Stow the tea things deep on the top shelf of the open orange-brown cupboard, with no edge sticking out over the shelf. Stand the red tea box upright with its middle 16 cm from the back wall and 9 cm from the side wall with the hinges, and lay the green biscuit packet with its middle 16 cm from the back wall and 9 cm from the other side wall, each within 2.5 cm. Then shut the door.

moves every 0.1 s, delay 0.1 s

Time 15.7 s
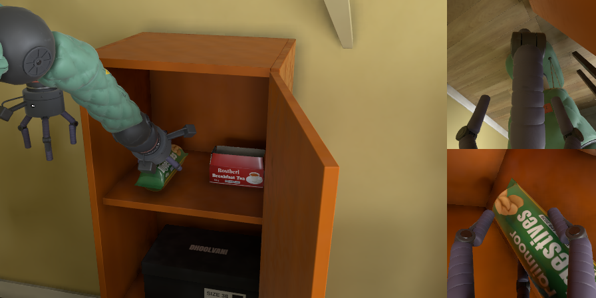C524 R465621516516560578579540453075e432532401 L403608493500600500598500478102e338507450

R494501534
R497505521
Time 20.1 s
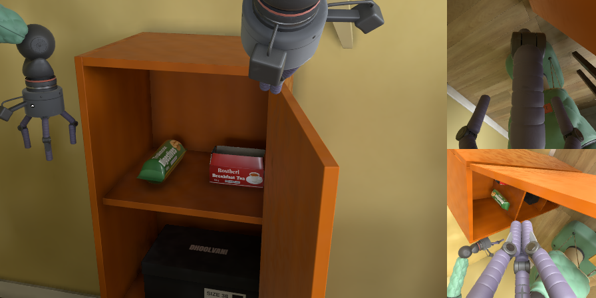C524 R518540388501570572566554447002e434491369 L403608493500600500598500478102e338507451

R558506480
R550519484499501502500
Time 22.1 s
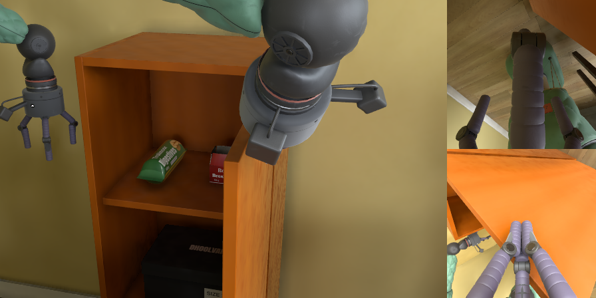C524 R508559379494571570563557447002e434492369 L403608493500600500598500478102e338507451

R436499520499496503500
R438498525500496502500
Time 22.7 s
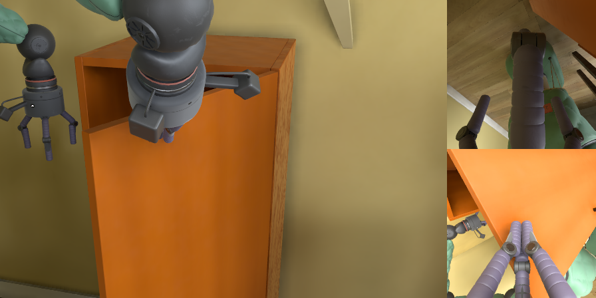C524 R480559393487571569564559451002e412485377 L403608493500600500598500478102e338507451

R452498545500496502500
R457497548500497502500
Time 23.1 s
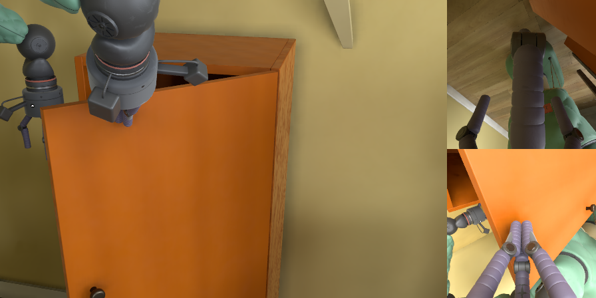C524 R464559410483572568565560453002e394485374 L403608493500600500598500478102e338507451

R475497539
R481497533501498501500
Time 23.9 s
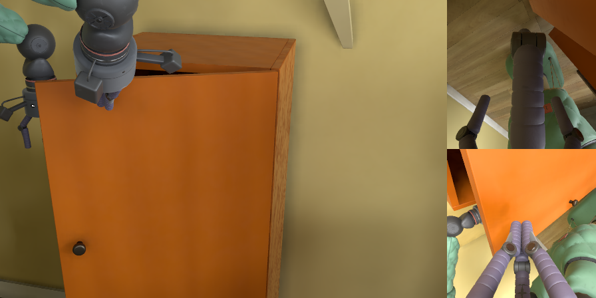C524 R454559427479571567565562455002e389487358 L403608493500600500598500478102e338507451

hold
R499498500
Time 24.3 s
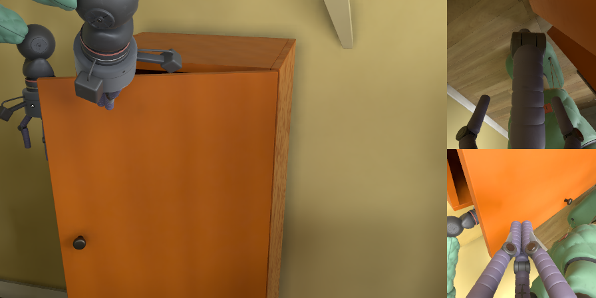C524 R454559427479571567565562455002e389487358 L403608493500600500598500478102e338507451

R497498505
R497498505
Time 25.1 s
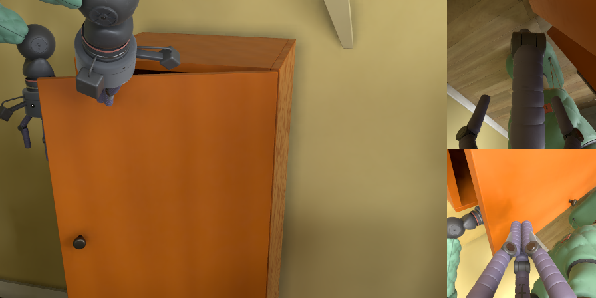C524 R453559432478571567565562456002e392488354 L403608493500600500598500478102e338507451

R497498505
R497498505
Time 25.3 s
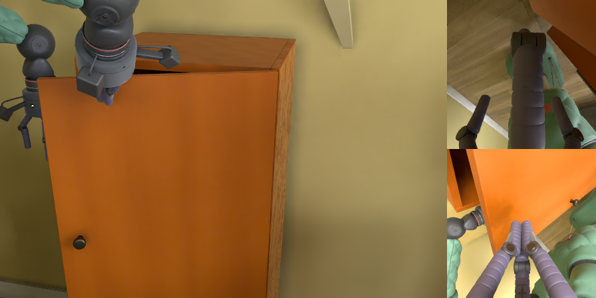C524 R453558433477571566565562456002e393488354 L403608493500600500598500478102e338507451

R497498506
R496498505
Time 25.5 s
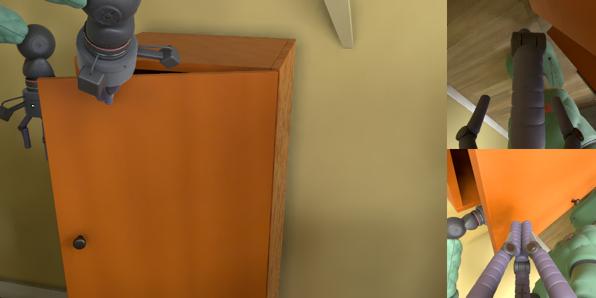C524 R452558434476571566565562456002e393488353 L403608493500600500598500478102e338507451

R497498506
R497499505
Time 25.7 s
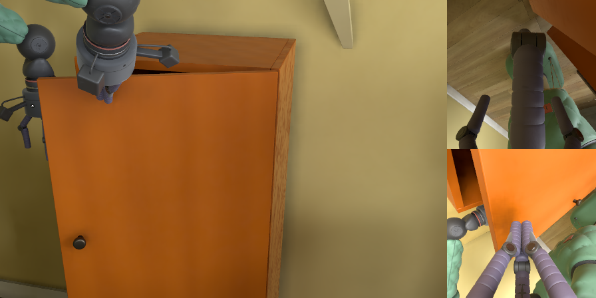C524 R452558435476571566565562456002e394488353 L403608493500600500598500478102e338507451

R497499505
R497499505
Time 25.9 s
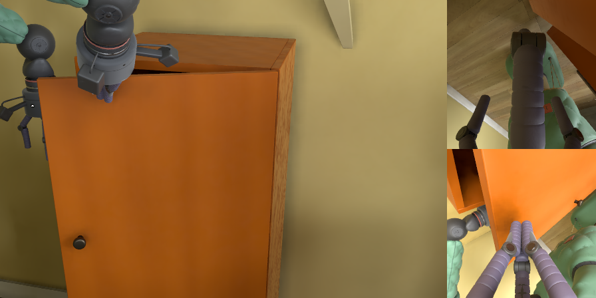C524 R452558436477571566565562456002e395488352 L403608493500600500598500478102e338507451

R498498506
R498498506500499500500
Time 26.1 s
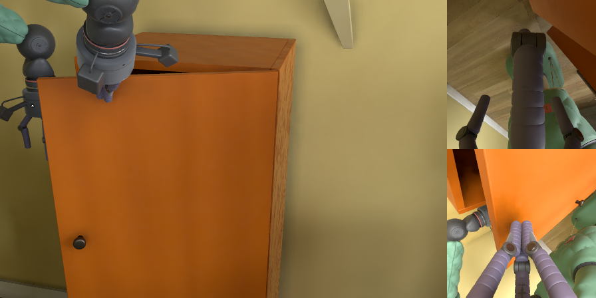C524 R451559438477571566565562456002e396488351 L403608493500600500598500478102e338507451

R497498506
R497498506
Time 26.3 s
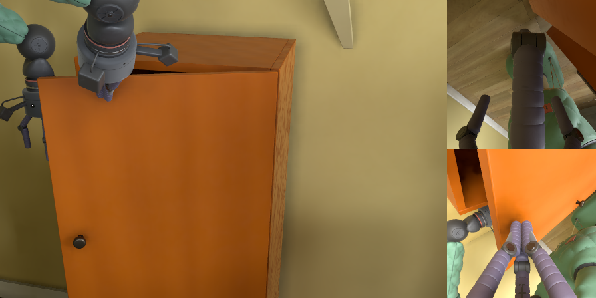C524 R451558438476571566565562456002e397488351 L403608493500600500598500478102e338507451

R497498506
R498498505
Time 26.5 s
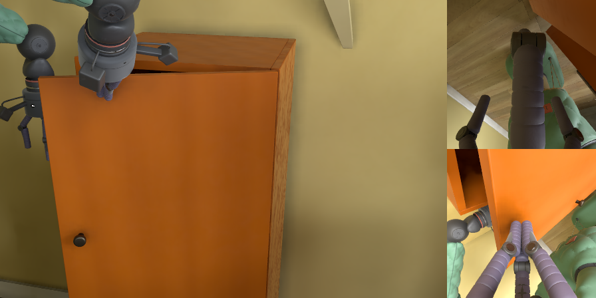C524 R451558440476571566565562457002e398489351 L403608493500600500598500478102e338507451

R498498505
R498498505
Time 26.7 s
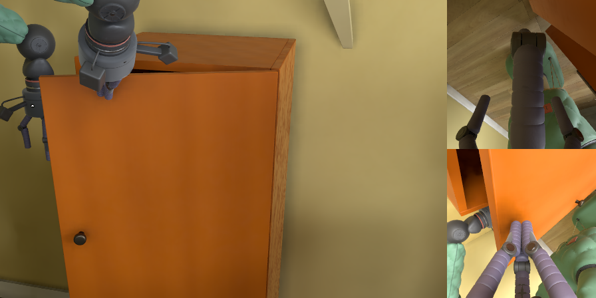C524 R451558441476571566565562457002e399489350 L403608493500600500598500478102e338507451

hold
R498499501
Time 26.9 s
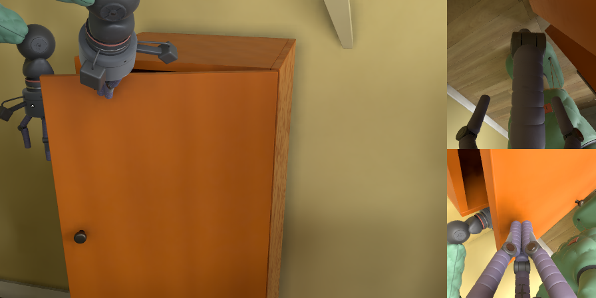C524 R451558442476571566565562457002e400489350 L403608493500600500598500478102e338507451

hold
hold
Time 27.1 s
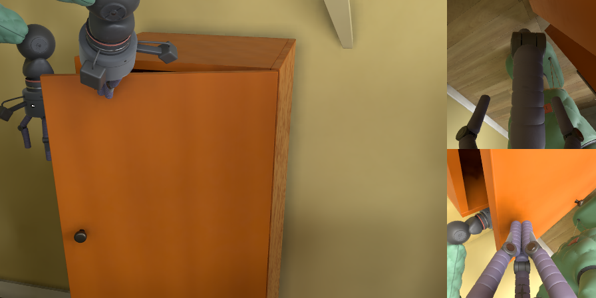C524 R450559442476571566565562457002e400489350 L403608493500600500598500478102e338507451

hold
R498498512500499501500
R497498526500498502500
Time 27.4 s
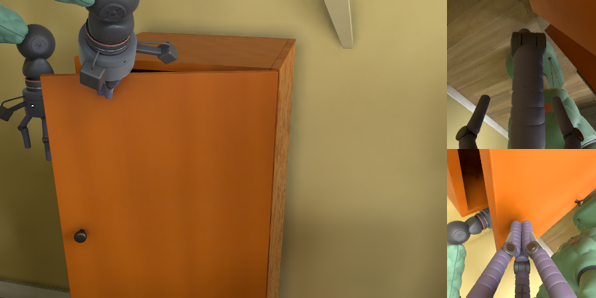C524 R450559442476571566565562457002e400489350 L403608493500600500598500478102e338507451

R496498541500497502500
R496499543
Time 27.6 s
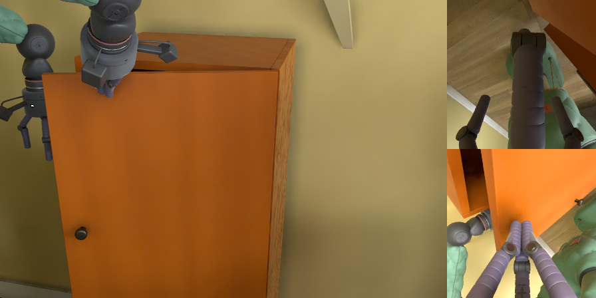C524 R450558446474571566565563457002e403489350 L403608493500600500598500478102e338507451

R496499517
R497498488501501500500
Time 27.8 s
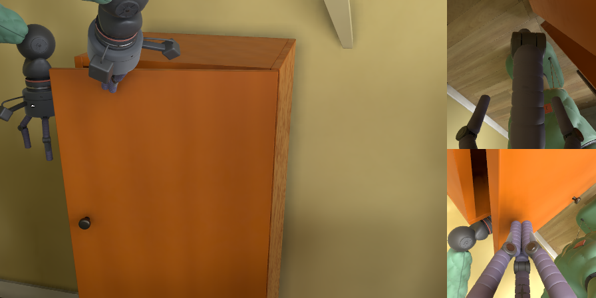C524 R450559455472571565565564458002e412489353 L403608493500600500598500478102e338507451

R498497483
R499498499500500500500
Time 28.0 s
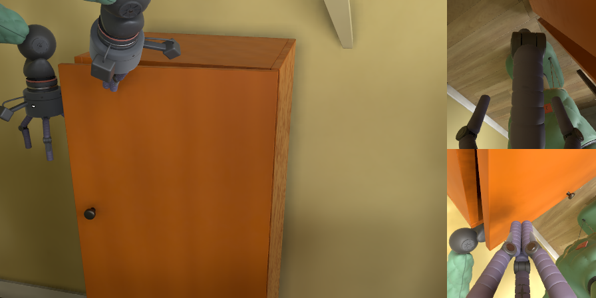C524 R450559454473571565565564458002e410489352 L403609493500600500597500478102e338507451

R499499517
R500499524
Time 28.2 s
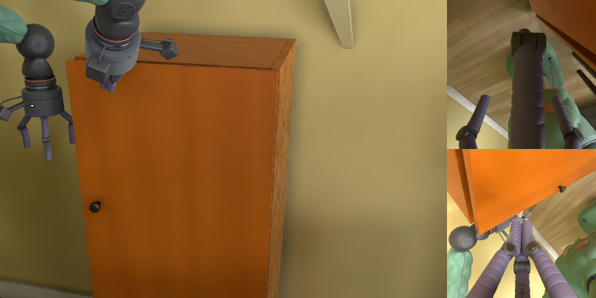C524 R449558452473570566565564458002e409489351 L403608493500600500598500478102e338507450

R499498523500499500500
R499498521
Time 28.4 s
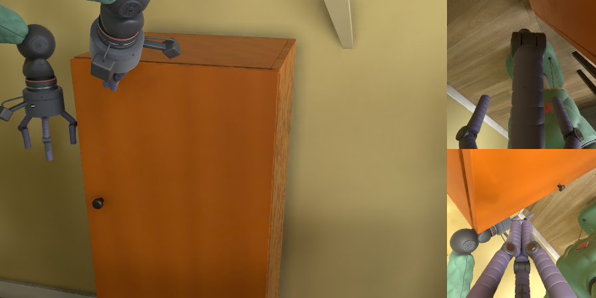C524 R450559457472571565565564458002e413489353 L403608493500600500598500478102e338507451

R500498519500499500500
R500498517
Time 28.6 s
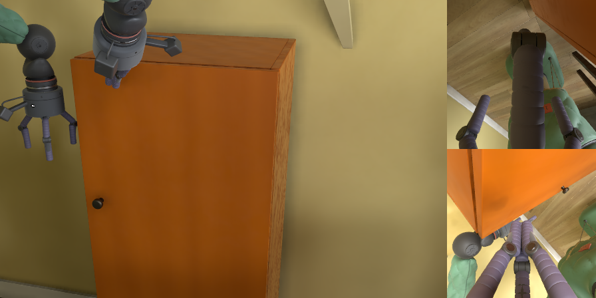C524 R450559460472571565565564458002e416489355 L403608493500600500597500478102e338507451

R500498515500499501500
R500498513
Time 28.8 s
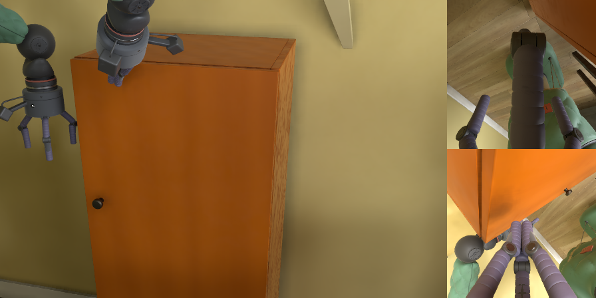C524 R450559465471571564565564459002e419489358 L403608493500600500597500478102e338507450

R500498509
hold
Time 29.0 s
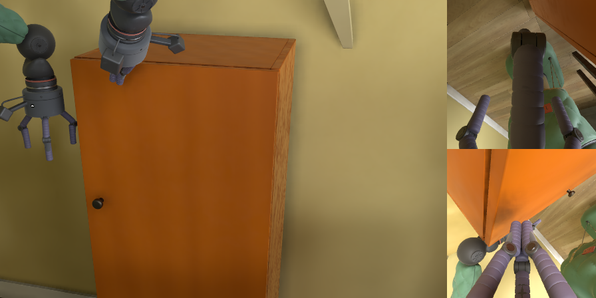C524 R451559467470571564565564459002e421489359 L403608493500600500598500478102e338507450

hold
hold
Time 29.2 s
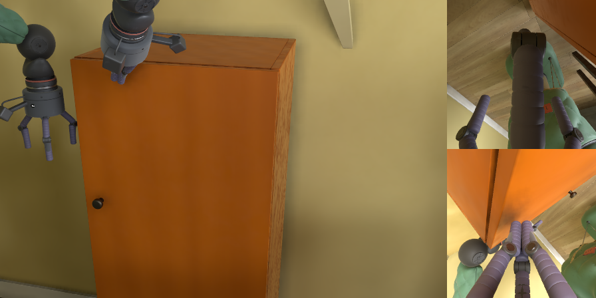C524 R451559468470571564565564459002e421489360 L403608493500600500598500478102e338507450

R497497488500500500510
R494495477500500500524
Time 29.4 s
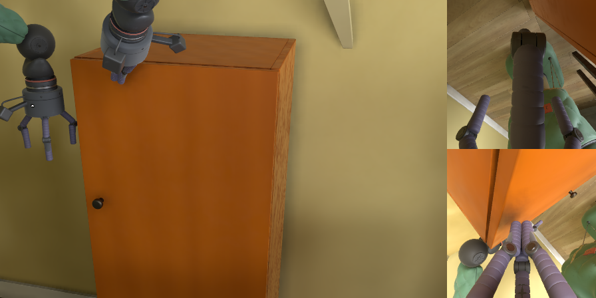C524 R451558468470571564565564459002e421489360 L403608493500600500598500478102e338507450

R493493468
R492491467500500500540
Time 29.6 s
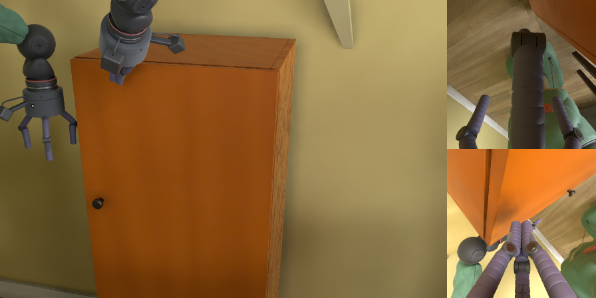C524 R450558464470571564565564459002e419489357 L403608493500600500598500478102e338507450

R493491471500500500540
R494491474500499500540
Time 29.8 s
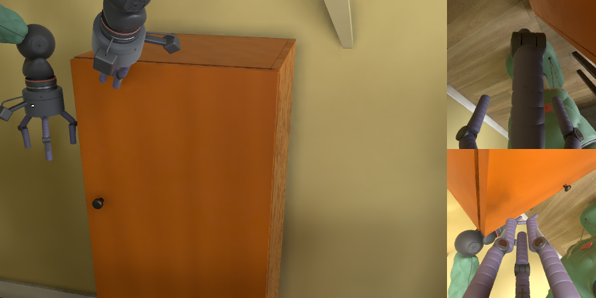C524 R448556457470570565565565459035e412489352 L403608493500600500598500478102e338507450

R494491476500499500533
R494491477500500500537
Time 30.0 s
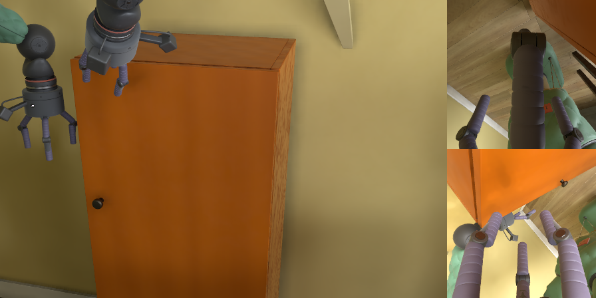C524 R448556454470570565565565459065e410489351 L403608493500600500598500478102e338507451

R494491477
R495492479
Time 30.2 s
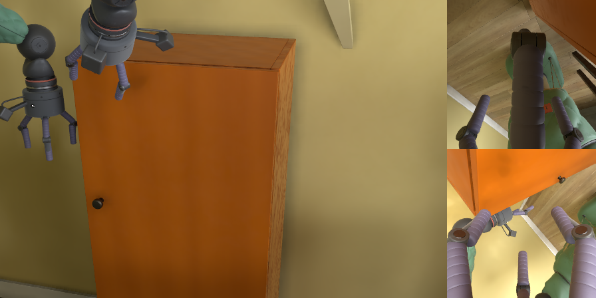C524 R447554450470570565565565460091e407489349 L403608493500600500598500478102e338507451

R497494486
hold
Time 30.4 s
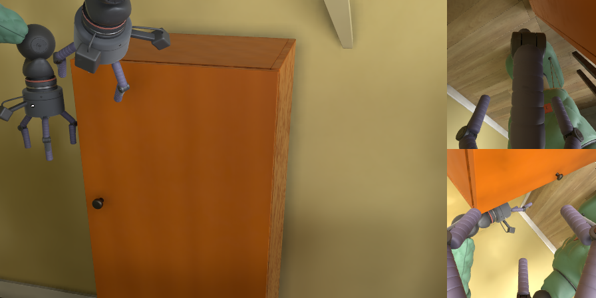C524 R446553445470570565565565459102e402490347 L403608493500600500598500478102e338507451

R498498498
hold
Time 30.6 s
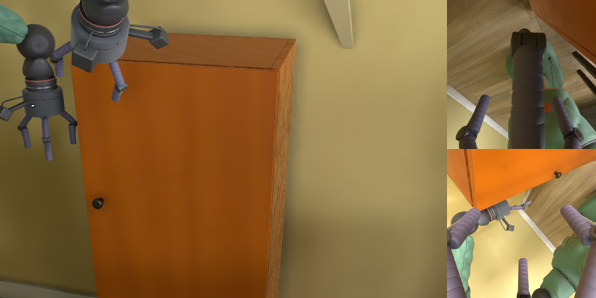C524 R446552445470570565565565459102e401490347 L403608493500600500598500478102e338507451

hold
hold
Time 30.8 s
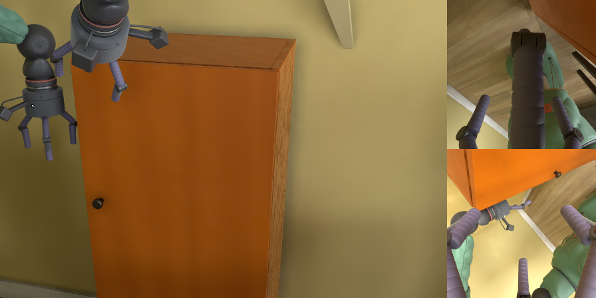C524 R446552445470570565565565459102e401490347 L403608493500600500598500478102e338507451

R499499499
hold
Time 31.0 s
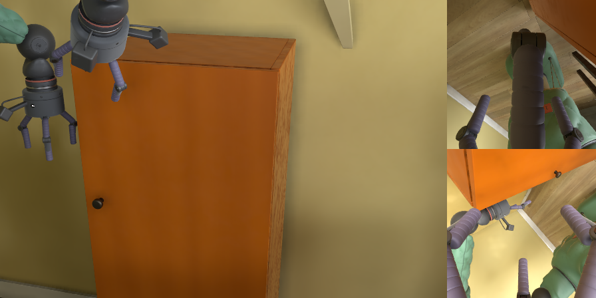C524 R445552445470570565565565459102e401490347 L403608493500600500598500478102e338507451

hold
hold
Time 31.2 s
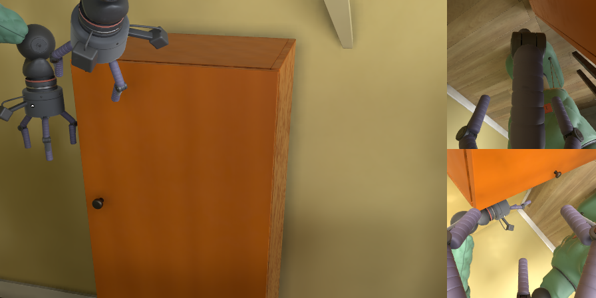C524 R446552445470570565565565459102e401490347 L403608493500600500598500478102e338507451

hold
hold
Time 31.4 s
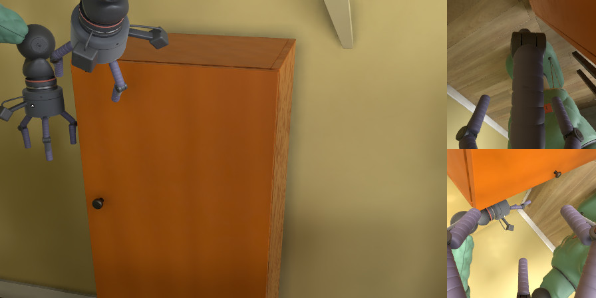C524 R446552445470570565565565459102e401490347 L403608493500600500598500478102e338507451

done
